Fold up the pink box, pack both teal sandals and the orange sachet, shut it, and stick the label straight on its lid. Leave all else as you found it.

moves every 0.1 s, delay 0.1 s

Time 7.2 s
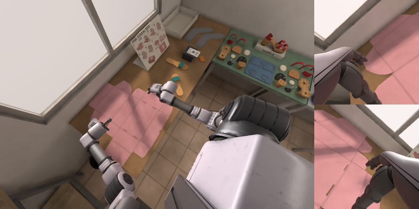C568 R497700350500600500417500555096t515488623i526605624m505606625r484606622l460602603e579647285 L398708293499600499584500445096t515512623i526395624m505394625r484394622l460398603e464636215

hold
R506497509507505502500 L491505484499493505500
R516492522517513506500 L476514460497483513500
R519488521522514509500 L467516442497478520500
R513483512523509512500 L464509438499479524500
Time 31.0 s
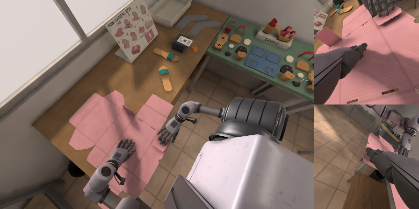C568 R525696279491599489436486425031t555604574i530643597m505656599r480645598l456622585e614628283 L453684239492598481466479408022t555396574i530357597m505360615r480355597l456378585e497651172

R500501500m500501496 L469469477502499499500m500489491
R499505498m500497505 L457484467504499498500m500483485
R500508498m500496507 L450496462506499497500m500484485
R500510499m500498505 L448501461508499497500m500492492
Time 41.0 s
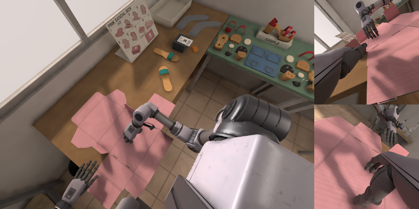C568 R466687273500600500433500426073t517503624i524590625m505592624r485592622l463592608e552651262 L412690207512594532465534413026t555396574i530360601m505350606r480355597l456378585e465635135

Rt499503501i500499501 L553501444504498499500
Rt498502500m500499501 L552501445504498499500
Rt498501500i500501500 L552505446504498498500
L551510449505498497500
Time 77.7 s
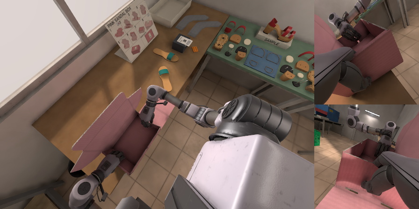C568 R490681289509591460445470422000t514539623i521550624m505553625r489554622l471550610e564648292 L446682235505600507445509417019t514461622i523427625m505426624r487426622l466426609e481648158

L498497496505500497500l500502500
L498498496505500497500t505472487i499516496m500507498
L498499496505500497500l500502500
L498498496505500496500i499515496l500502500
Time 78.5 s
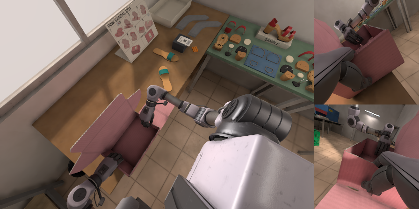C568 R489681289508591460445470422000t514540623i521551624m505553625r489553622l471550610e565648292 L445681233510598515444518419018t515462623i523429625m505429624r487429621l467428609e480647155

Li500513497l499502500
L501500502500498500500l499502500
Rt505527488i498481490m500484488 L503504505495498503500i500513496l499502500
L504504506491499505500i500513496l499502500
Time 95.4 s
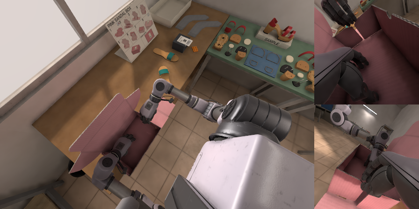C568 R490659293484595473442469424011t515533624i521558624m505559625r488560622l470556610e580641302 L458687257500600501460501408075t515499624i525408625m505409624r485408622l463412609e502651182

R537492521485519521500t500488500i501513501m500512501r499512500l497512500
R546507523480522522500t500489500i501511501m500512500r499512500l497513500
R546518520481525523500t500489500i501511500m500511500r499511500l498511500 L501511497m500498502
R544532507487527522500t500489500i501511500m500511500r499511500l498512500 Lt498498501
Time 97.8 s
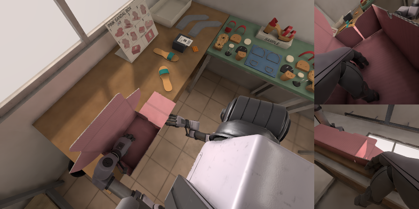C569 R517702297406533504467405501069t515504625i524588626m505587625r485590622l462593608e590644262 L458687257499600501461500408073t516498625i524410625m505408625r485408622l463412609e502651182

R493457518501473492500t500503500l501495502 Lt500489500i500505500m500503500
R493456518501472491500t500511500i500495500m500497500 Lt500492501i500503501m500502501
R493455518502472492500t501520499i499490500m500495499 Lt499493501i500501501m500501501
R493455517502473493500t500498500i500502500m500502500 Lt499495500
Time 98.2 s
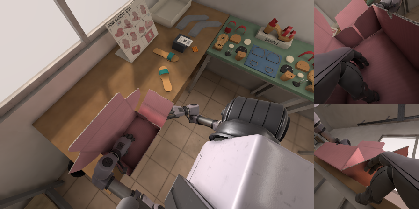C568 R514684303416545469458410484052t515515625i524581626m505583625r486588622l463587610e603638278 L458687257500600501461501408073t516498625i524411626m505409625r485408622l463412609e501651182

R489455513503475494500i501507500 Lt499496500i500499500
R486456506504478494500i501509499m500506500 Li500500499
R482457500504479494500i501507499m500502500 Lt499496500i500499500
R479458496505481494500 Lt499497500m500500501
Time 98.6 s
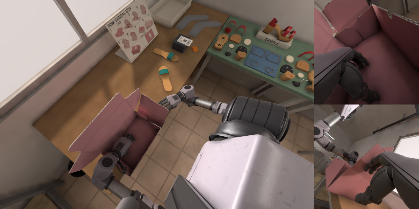C568 R508665306437555445459416464066t515507625i524587625m505588625r486588622l463588610e602633296 L458687257500600501461501408074t516499624i524411625m505410624r485408622l463411609e501651182

R475463490505484494500i500504500m500499500
R471468484506486494500 Lt499497500i500498500
R468480479509489493500 Lt499498501
R468493475513490490500i500501500
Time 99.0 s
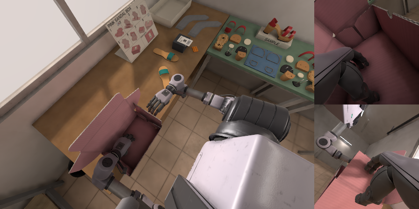C568 R497653299455567441460426446067t515506625i524589625m505587625r486588622l463588610e592637303 L458687257500600501460501408074t516499624i524411625m505409625r485408622l463411609e501651182

R473508476516493488500
R478521481518497488500i500499500 Lt499498500
R484529486519500487500 Lm500499501
R489533490521501486500
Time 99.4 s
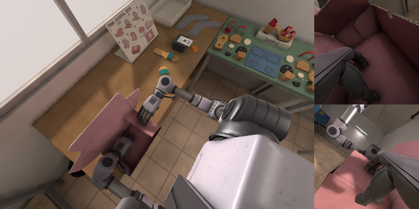C568 R487660292473587458453450427067t515506625i524589625m505588625r486588622l463588610e578643298 L458687257500600501460501408074t516499624i524411625m505409625r485408622l463411609e502651182

R492534493521501486500i500498500
R493534496519500487500
R493533497517500489500
R493532498516500490500
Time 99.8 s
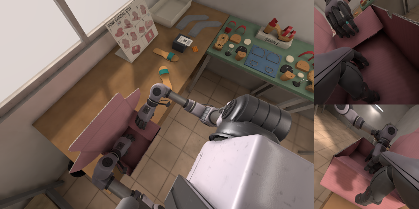C568 R484675290490598485446482418067t515506625i524588625m505588625r486588622l463588610e570648291 L458687257500600501460501408074t516499624i524411625m505409625r485408622l463411609e502651182

R495525499512500492500
R498512500506500496500i500499501m500498501
Ri500498501
R501501500t500502500i500497500m500499500r500497500l500498500
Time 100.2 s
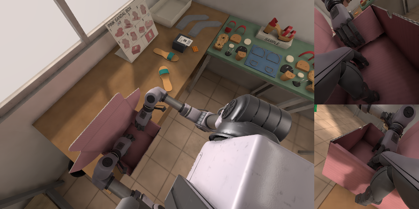C568 R483681291497600495445495416066t515506625i524588626m505587626r486588622l463588610e566649287 L458687257500600501460501408074t516499624i524411625m505409625r485408622l463411609e501651182

Rt500506500i500495500m500498500r501494500l501495500
Rt500506500l501495500
Rt500505500i500495500m500497500r500496500l501496500
R501501500t500504499i500494499m500496499r500495499l501497500
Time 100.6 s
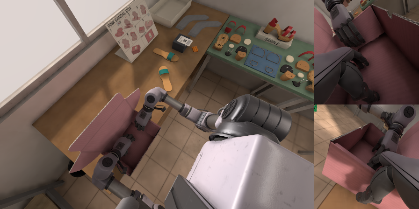C568 R483681291497600495445494416059t515512625i524585626m505586626r486583622l465582610e566649287 L458687257500600501460501408074t516499624i524411625m505409625r485408622l463411609e501651182

R501501500500500500500t500504499i500494499m500495499r500499499l501497500
Rt500504500i500493500r500498500l501496500
R501501501t500505500i500494500m500496500l501496500
Ri500494500
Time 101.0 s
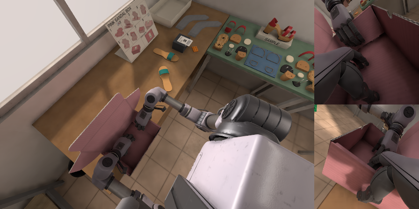C568 R483682291497600495445494416051t515515624i524580625m505581625r486580622l466577610e566649287 L458687257500600501460501408074t516499624i524411625m505409625r485408622l463411609e501651182

R501501501t500506500i500494500m500497500r500499500l501497500
R502501501501500499500t500507500i500493500m500496500r500499500
R502501501t500509499i500493499m500496500l500498500
R501501501t500510499i500492499m500495500r500498500l501497500
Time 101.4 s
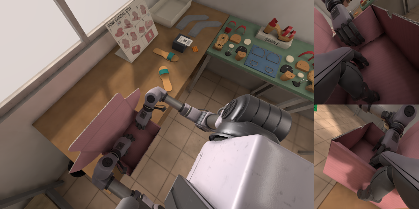C568 R483682291498600496445496416043t515518624i523576625m505577625r486579622l466574610e566649287 L458687257500600501460501408074t516499624i524411625m505409625r485408622l463411609e501651182

R502501501501500500500t500511498i500492499m500495499
R502501501501500499500t500512498i500492499m500495499r500498500l501497500
R501501501501500499500t500513497i500492499m500496499r500498500l501497500
R501500501501500499500t500514498i500492499m500496500r500498500l501497500
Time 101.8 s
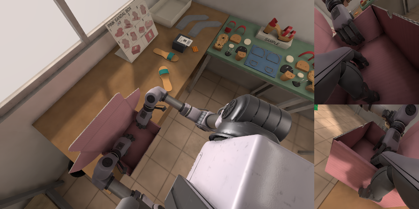C568 R483682292499600498445497416033t515523624i523571625m505572624r487577622l467570610e566649287 L458687257500600501460501408074t516499624i524411625m505409625r485408622l463411609e501651182

Rt500514497i500492499m500496500r500497499l501497500
Rt501515497i500492499m500496500l501497500
Rt501516496i500491498m500495499r500498500l501497500
Rt501518495i500491498r500498500
Rt501520494i499490497m500495499l500498499
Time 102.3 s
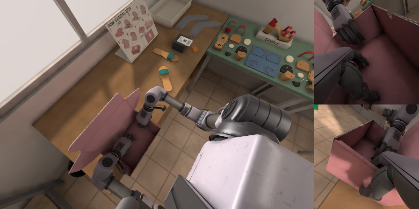C568 R484682293500600498445498416027t515526624i522567625m505568624r487573621l468565610e566649288 L458687257500600501460501408074t516499624i524411625m505409625r485408622l463411609e501651182

Rt501521494i499489497r500498500
R500500499499500501500t502522493r500498500l500499500
R500499499498500502500t502523493i499489497m500495498r500498500
R500499499497500503500t502524492i499488497m500494498r500498500
R500498500496500503500t502524492r500498500
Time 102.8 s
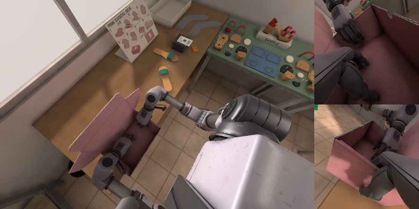C568 R484682293498600497445496417025t514527624i522566625m505567625r487570621l468564609e567649288 L458687257500600501460501408074t516499624i524411625m505409625r485408622l463411609e501651182

R500498500495500503500t502525491i499488496m500494498r500497500
R500498500495500503500t503526491i499487496
R501497501496500503500t503528490i499485495m500492497r500497500l500497499
R501497501496500503500i499484495m500491497r500497500l500497499
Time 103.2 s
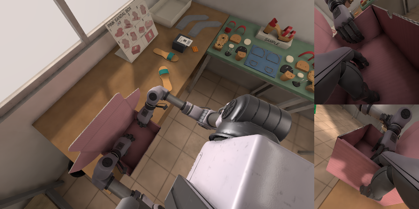C568 R484682293494599491445489417023t514529623i522566625m505567625r487568621l468565610e569648290 L458687257500600501461501408074t516499624i524411625m505409625r485408622l463411609e501651182

R501497501496500503500t503529489i499483495m500490497r500497499l500497499
R501496502496500503500t504530489r500497499l499498500
R501496503495500503500t504531488i499484495m500491497r500497499l499499500
R501496502496500503500t504531487i499483494m500491497r500498500l499498500
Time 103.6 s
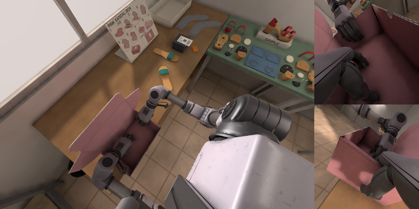C568 R485682294491598485446483418015t514532623i522562625m505563624r488564620l469563609e571647292 L458687257500600501461501408074t516499624i524411625m505409625r485408622l463411609e501651182

Rt504531487i499483494m500490497r500498500l499497500
Ri499484494l499497499
Rt505531486i499485495m500492497r500498500l499497499
Rl498498500
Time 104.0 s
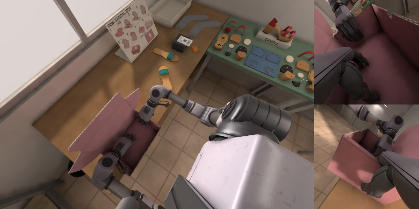C568 R485682295489598483446480418008t514535623i521558624m505558624r488562620l469561609e571647293 L458687257500600501461501408074t516499624i524411625m505409625r485408622l463411609e501651182

Rr500498500l498499500
R498496498501500500500i499488495r500498500l497499500
R498500497507500496500l497498500
R497502496512501492500r500498500l497499500
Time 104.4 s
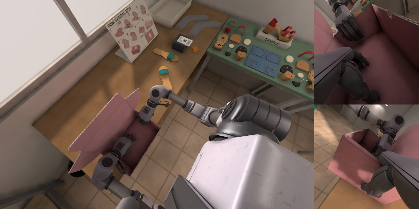C568 R485682295491599486446483417006t514536623i521556624m505557623r488560620l469560608e570647292 L458687257500600501461501408074t516499624i524411625m505410625r485408622l463411609e501651182

R497502495514501490500m500494497l499501501
R497501496512500492500r500498500l500501500
R498500497506500497500t505530485m500495498r500498500
R499499499499500501500l500499500
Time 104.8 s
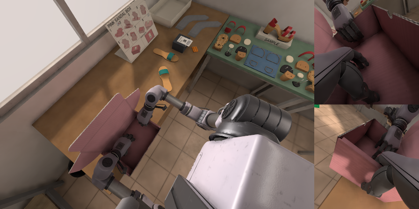C568 R485682294503600504445505416005t514536623i521555624m505556622r488558620l469561609e566649288 L458687257500600501461501408074t516499624i524411625m505410625r485408622l463411609e501651182

R500499500495500503500
R499498499494500504500r500498499
R499498499495500504500
R499497499495500504500t504529486l500499500
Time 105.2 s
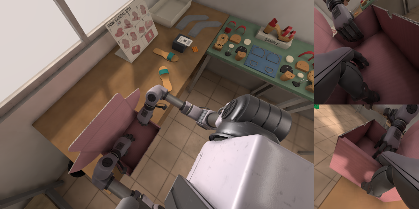C568 R485682295499600498445497416004t514537623i521556624m505556623r488557620l469560609e568648290 L458687257500600501461501408074t516499624i524411625m505410625r485408622l463411609e501651182

R499497499494500504500
R499496499494500504500
R499496498495500504500l500499500
R499496498495500504500
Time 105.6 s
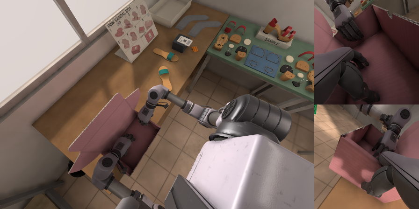C568 R485682295494599490446488417004t514537623i521556624m505557623r488557621l469559609e570647292 L458687257500600501461501408074t516499624i524411625m505410625r485408622l463411609e501651182

R499495498494500504500r500497499
R499495499494500504500i500489495
hold
R498495498t505529486i500490496
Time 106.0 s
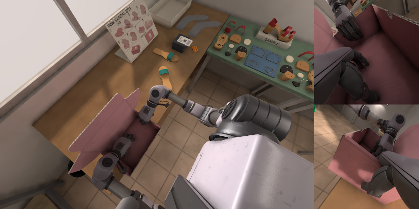C568 R486682295490598484447481417005t514537623i521555624m505556623r488557620l469560609e571647293 L458687257500600501461501408074t516499624i524411625m505409625r485408622l463411609e501651182

Rl499498500
Rl499498500
R498496498t504526488i500492496m500497498l499499500
R498500498500501500500t504521491i500494498m500498499r500498499l499499500
R498504498501501499500t503518492i500496498m500499499r500499500l499499500
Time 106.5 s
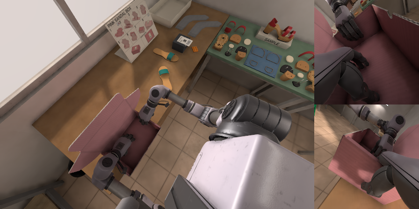C568 R485682295491598485447482417005t514536623i521556624m505556623r488557620l469559609e571647293 L458687257500600501461501408074t516499624i524411625m505410625r485408622l463411609e501651182

R499507498501501499500t503516494i500496499m500499500l499499500
R499510498501501500500t502514495i500497499l499499500
R499512498t502512496m500499500l499499500
R499515497t502513496i500494498r500499500
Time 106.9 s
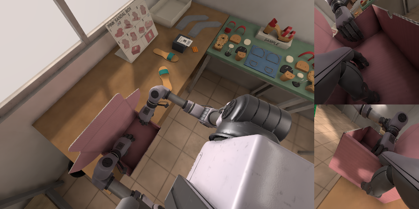C568 R485683295491599488447484417005t515537622i521557624m505557624r488557621l469559609e571647292 L458687257500600501460501408074t516500624i524412625m505410625r485408622l463411609e501651182

R500517497m500499500
R500518497t501513496
hold
Rt501513496i500496498
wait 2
R501512497500501498500t501513496 L501494496499500500500
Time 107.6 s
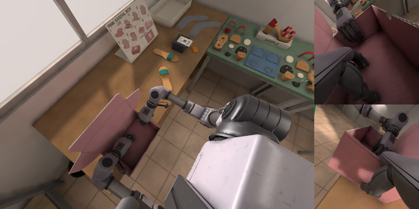C568 R485684295490599487447484417006t516536623i521556624m505557624r488557621l470558609e571647291 L458687257500600501460501408074t516500624i524412625m505411625r485408622l463411609e501651182

R501508497 L500475494
R500504497500501498500l500499500 L498457491503500499500t499500500i500498500m500499500
R499501499500501498500 L496450487506500498500
R497501505r500498499 L495449483507500497500
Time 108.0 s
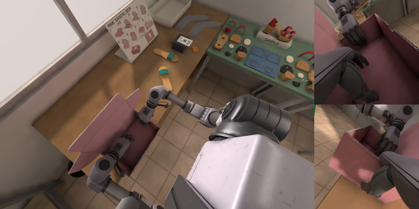C568 R485683295492599489446486417006t515537623i521557624m505558624r488558621l469559609e570647292 L457674255501600504461504408074t515498624i525409625m505408626r485408622l463411609e497651179

R494501515t501513496i499493498m500497499 L493452482507500496500
R492501525i499492498 L487459476508498496500
R490501530 L481468469508497496500
R489501530i499491497m500496499 L477474464507496497500
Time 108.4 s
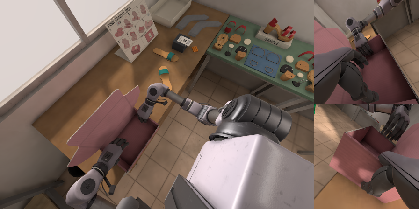C568 R482683303492599489446486417005t515537623i521557625m505558624r488557621l470558609e566646298 L453655246505599515463516409075t515498624i525408625m505408625r485408622l463411609e481649162

R489501530t501513496l500499500 L478479466506495497500
R490501532t502514495 L486488478
R490501531r500499500 L495497493501499499500
R490501533 L500500501
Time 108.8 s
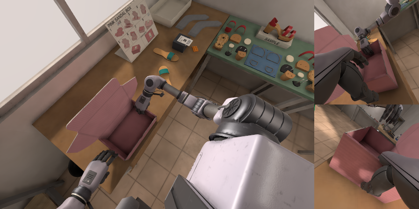C569 R478683316492599488446486417005t515537623i521557625m505557625r488557621l470558610e558643307 L446648235508597522468524408075t515498624i525408625m505408625r485408622l463411609e470641144

R491501529
R494501517
hold
hold
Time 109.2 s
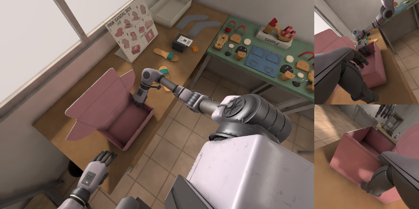C568 R474683325492599488446486417005t515537623i521557625m505557625r488558622l470558610e554640311 L446648235508597522468524408075t515498624i525408625m505408625r485408622l463411609e470641144

hold
Rt501510497i499493498m500497499l500499500
Rt500504499i500498499m500499499r500499500
R500499500t500499500i500501500m500501500r500501500l500501500
R500498500
R500497500i500501500m500501500r500501500l500502500
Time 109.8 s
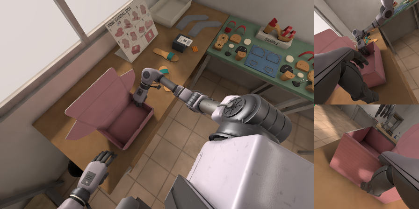C568 R474683325493599488446486417008t515535624i521558625m505558625r488558622l470559610e554640311 L446648235508597522468524408075t515498624i525408625m505408625r485408622l463411609e470641144

R500493500t500499500m500501500r500502500
R500482500501500500500t500497500i500503500m500503500r500504500l499503500
R500470501501500499500t500492500i501507500m500507500r499508500l499506500
R501460502500500500500t500490500i501510500m500510500r499510500l498510500
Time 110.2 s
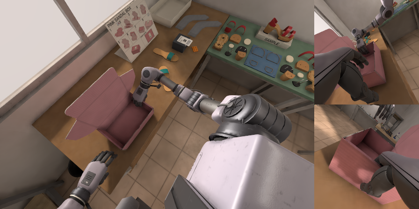C568 R474677325493599489446487417013t515533624i522561625m505561625r488561622l469561610e554639313 L446648235508597522468524408075t515498624i525408625m505408625r485408622l463411609e470641144

R501455502498500501500t500488500i501511500m500511500r499510500l498511500
R501454501497500501500t500488500i501511500m500511500r499511500l498512500
R500455501497500502500t500489500i501511500m500511500r499511500l498511500
R500472500
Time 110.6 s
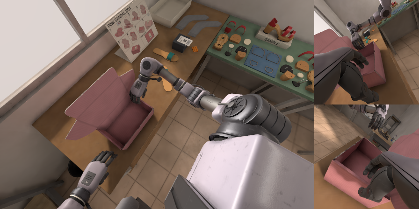C568 R475658326491599487446484418041t515519624i523575625m505575625r487575622l466576610e554635319 L446648235508597522468524408075t515498624i525408625m505408625r485408622l463411609e470641144

hold
R500500499
hold
L500500500
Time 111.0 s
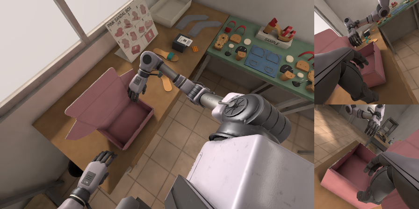C568 R475653326490599486446483418052t515514624i524580625m505580625r486581622l465581610e554635320 L446648235508597522468524408075t515498624i525408625m505408625r485408622l463411609e470641144

B497497504
B492491511
B485484519
B479477526
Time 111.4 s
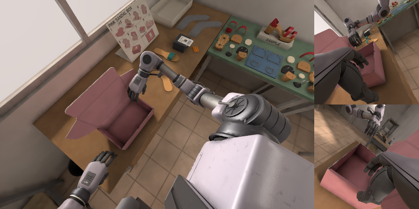C568 R475653326490598486446483418052t515514624i524580625m505580625r486581622l465581610e555635320 L446648235508597522468524408075t515498624i525408625m505408625r485408622l463411609e473641144

B474471533
B469466540
B464461545
B461456550
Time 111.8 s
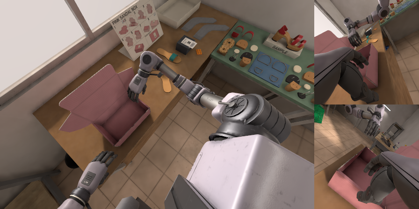C568 R475653326490599486446483418052t515514624i524580625m505580625r486581622l465581610e556635321 L446648235508597522468524408075t515498624i525408625m505408625r485408622l463411609e475641143

B459453553
B456449557
B455448558
B455448559
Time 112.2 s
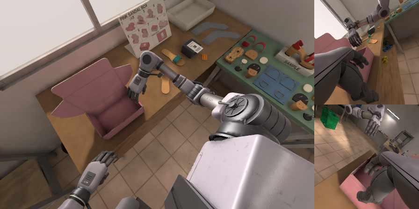C568 R475653326491599486446483418052t515513624i524580625m505580625r486581622l465581610e556635321 L446648235508597522468524408075t515498624i525408625m505408625r485408622l463411609e476641143

B455447560
B456448559
B456450558
B459453553
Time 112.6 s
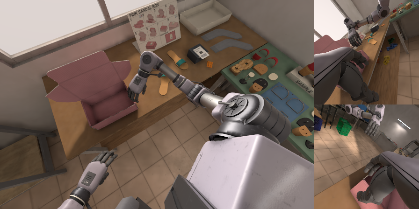C568 R475653326491599486446483418052t515513624i524580625m505580625r486581622l465581610e555635321 L446648235508597523468524408075t515498624i525408625m505408625r485408622l463411609e475641143

B462457549
B465461545
B470467539
B475472532
